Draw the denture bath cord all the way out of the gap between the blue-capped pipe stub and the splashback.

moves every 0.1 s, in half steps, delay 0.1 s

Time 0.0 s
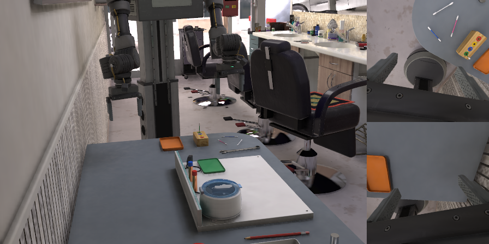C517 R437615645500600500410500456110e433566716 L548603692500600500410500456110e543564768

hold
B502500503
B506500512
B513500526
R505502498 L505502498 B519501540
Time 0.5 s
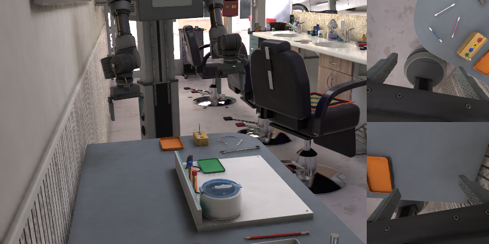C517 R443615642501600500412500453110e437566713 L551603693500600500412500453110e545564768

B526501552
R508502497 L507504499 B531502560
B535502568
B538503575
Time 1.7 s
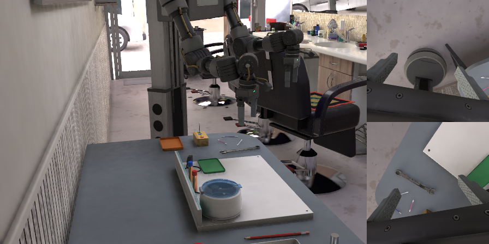C517 R565615622500600500452500412110e519566677 L627603725500600500452500412110e579564784

B517501533
R494498499 B510501520
L496498498
R494498499 L496498498
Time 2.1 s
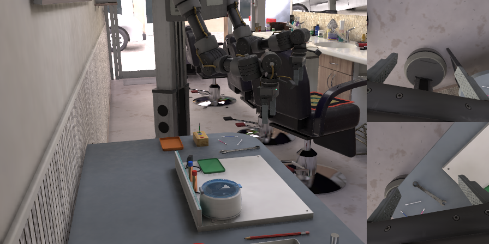C517 R578615625500600500458500409110e530566677 L634603731500600500458500409110e582564786

hold
hold
hold
hold
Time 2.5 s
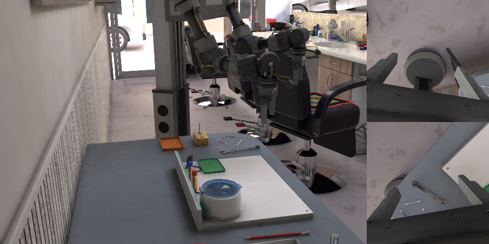C517 R577615624500600500458500409110e529566677 L633603730500600500458500409110e582564786

hold
hold
R479500494500510500460
R456504485500522500460
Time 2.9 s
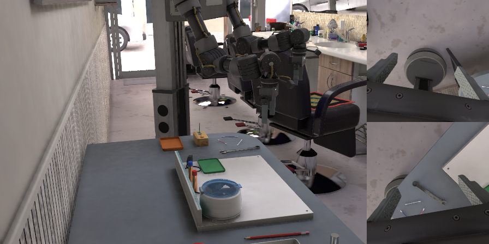C517 R577615624500600500458500409110e529566677 L633603730500600500458500409110e582564786

R430508474500538500460
R413508468500546500460
R398508463500554500460
R394508461500556500467
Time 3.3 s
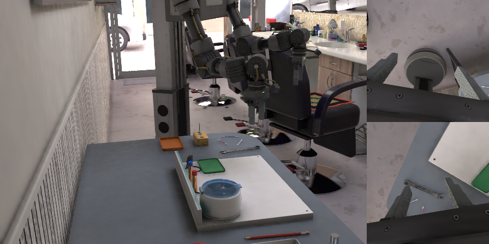C517 R563616619500600500435500424057e524568679 L633603731500600500458500409110e582564786

R394510461500556500500
R398510463499554502500
R406508465499554502500
R415508469499554502500
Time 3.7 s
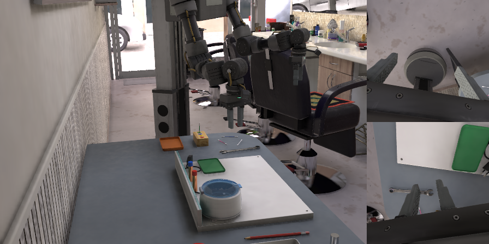C517 R542618612500600500411500454032e516571680 L633603730500600500458500409110e582564786

R417510470500554500500
R415512469500550500500
R410514466500546500500
R404518464499542502500
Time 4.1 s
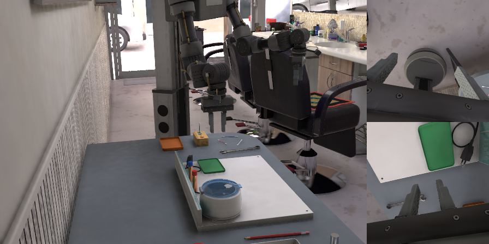C517 R525620605501600500401501488032e510572678 L633603730500600500458500409110e582564786

R398522463499544502500
R403522466499544502500
R422518473500538500500
R444512479500528500500
